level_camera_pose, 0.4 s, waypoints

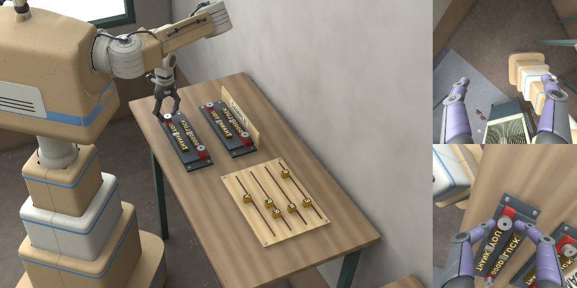R -171 1197 1443, -1 100 0, 67 0 74, 33, tips 0 -25 146, 0 25 146. L -698 963 1661, 0 100 0, 96 0 -28, 126, tips 0 75 146, 0 -74 147. Base. Camera 1239, 0 68 73, 100 0 0
R457799611499600500567500574033t500500500i500500500 L325741665500600500596500472126t500500500i500500500 B500500500

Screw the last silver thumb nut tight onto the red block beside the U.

R457799611499600500553500585033i500500501
